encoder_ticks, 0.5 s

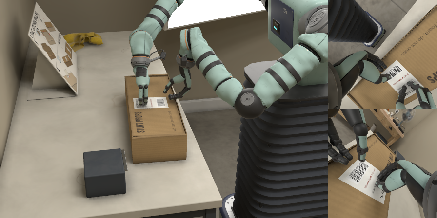R joints 104 20 -121 56 -19 38 102, 574 45 102, 0 1 -100, 19 98 2, 7, tips 14 31 102, 18 49 103, 3 53 103. L joints 52 19 -39 103 92 -138 -66, 489 44 121, 77 -7 -64, 64 4 77, 18, tips 13 -24 104, 18 -55 105, 4 -55 105. Torso joints 260. Base. Camera 737 1371 818, -15 -86 -49, -98 17 0
3227,2276,668,2685,1833,2485,3205,7,14,31,102,18,49,103,3,53,103,2637,2262,1599,3224,3093,473,1296,18,13,-24,104,18,-55,105,4,-55,105,260,0,0,2048

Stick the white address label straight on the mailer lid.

3219,2272,669,2678,1833,2486,3200,21,13,23,104,18,56,105,3,57,105,2635,2269,1590,3239,3105,468,1314,18,13,-24,104,18,-55,105,3,-55,105,260,0,0,2048
